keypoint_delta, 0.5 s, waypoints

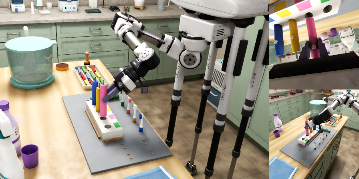R -81 546 997, -72 65 -23, 31 0 -95, 25. Camera 692, 3 45 89, 100 -6 0

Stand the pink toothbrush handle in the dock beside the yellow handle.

R501519503507497476492497522
